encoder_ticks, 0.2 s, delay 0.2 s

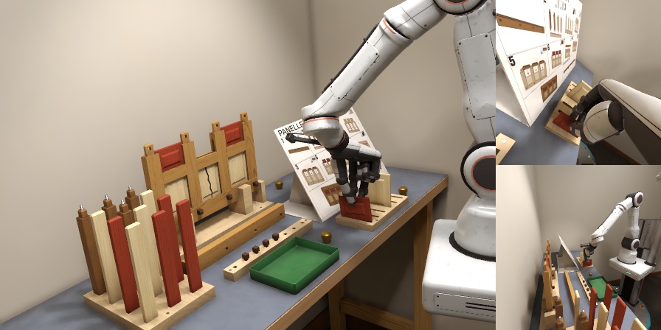R joints 8 5 131 -65 75 105, 398 -195 86, -7 -2 -100, -31 -95 5, 3, tips 22 53 177, 34 76 179, 10 77 178, -14 61 79, -31 60 72. Torso joints 471. Base. Camera 99 1050 610, 42 -85 -30, -91 -41 -11
2144,2104,3542,1311,2898,3245,3,22,53,177,34,76,179,10,77,178,-14,61,79,-31,60,72,471,0,0,2048

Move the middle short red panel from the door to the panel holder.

2140,2081,3585,1301,2847,3320,0,25,72,170,31,65,174,9,69,174,-15,60,80,-31,60,72,471,0,0,2048
